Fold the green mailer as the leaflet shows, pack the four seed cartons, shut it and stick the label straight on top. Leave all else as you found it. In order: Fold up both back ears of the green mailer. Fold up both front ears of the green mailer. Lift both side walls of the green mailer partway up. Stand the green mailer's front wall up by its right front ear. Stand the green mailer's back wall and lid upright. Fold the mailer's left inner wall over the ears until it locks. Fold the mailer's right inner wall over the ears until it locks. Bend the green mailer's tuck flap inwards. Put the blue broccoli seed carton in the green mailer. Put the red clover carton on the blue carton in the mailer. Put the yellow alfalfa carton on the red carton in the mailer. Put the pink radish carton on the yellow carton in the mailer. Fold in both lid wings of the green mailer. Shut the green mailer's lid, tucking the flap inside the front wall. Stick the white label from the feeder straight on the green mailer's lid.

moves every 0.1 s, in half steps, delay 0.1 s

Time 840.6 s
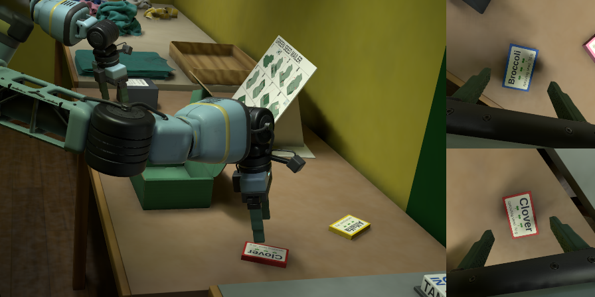C521 R537648535524597496482501402091e470589482 L436651708518597516568499426093e351584717

hold
R507522498500500500497 L503520503500502500495
R513542497 L507540506500502500489
R515552497 L508550508
R515548497500500500490 L508548508500500500496
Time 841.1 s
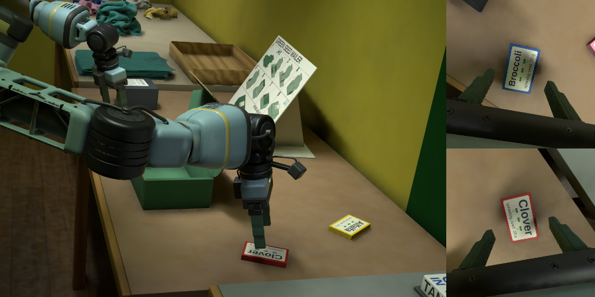C521 R539654534524597496482501402088e470593484 L437656709518597516567499426082e353585717

R511540497 L505540505
R507530498 L505528505
R504516499 L501514502
hold
L500500500
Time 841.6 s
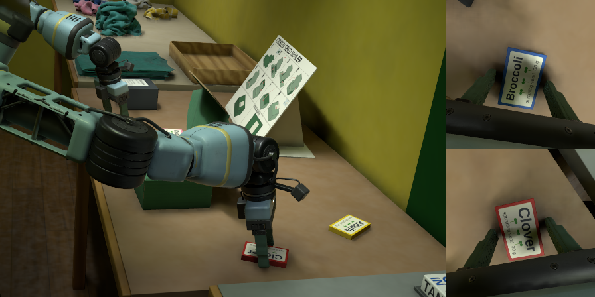C521 R541662534524597496482500402078e470596487 L438664710518597515567499426078e355587717

R500500500500500498476 L500500500500500500475
R500500500
hold
hold
R500500500500500502494
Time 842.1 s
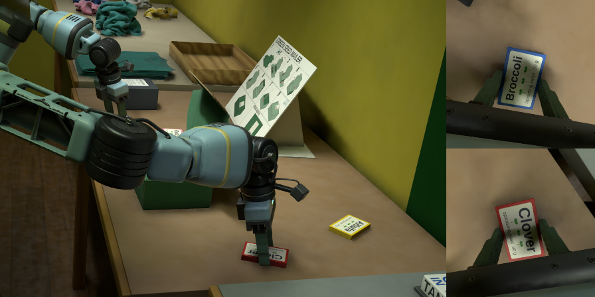C521 R541662534525597496482501402057e470596486 L438664710518597515567499426057e355587717

L500500500500500500495
hold
hold
R500492500 L500474500
R500484500 L500446500
